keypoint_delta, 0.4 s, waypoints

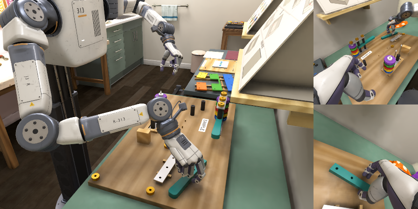R 91 516 526, 0 100 0, 76 0 -65, 40, tips 15 19 124, 23 74 125, 6 74 125, -10 40 66, -21 39 60. L 52 373 1064, -29 91 -30, -72 0 69, 41, tips 15 -8 124, 15 -85 126, 6 -43 74, -10 -40 66, -21 -39 60. Base. Camera 567, 0 46 89, 100 1 0

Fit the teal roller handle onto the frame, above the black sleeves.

R500517500503499496496499502t500500500i500499500m500500500r500500499l501499500 L500500500504500497497500503t500500500i500499500m500500500r500500500l500500500 B500500500
